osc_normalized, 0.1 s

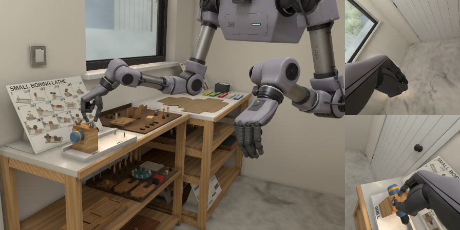R 534 -334 159, 2 -1 -100, 92 -40 2, 6, tips 15 31 125, 22 62 126, 5 44 74, -11 40 66, -27 38 59. L 345 322 213, -3 16 -99, -100 5 4, 0, tips 15 -41 124, 21 -51 125, 5 -50 125, -11 -51 122, -29 -52 109. Base. Camera 926 833 493, -54 -81 -25, -84 54 4

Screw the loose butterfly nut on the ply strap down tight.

[0.005, -0.001, 0.001, -0.002, -0.001, 0.313, 0.87, 0.000, 0.000, 0.000, 0.000, 0.000, 0.000, 0.000, 0.000, 0.000, 0.000, 0.000, 0.000, 0.000, 0.000, 0.000, 0.000, 0.000, 0.000, 0.000, 0.000, 0.000, 1.00, 0.000, 0.000, 0.000, 0.000, 0.000, 0.000, 0.000, 0.000, 0.000, 0.000, 0.000, 0.000, 0.000, 0.000, 0.000, 0.000, 0.000, 0.000]
